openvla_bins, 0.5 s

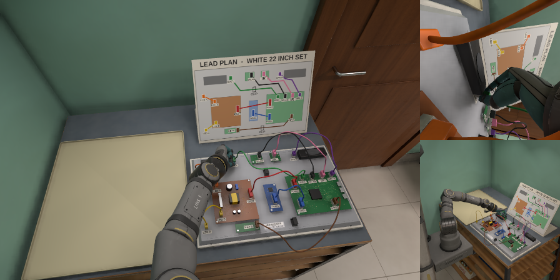R 78 67 830, 61 30 73, -12 -87 47, 3, tips 16 28 105, 13 51 106, 6 38 52. Base. Camera 1601, 0 -59 -81

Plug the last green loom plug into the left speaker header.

128 128 128 128 128 128 34 126 124 128 128 133 127 128 127 133 128 128 128
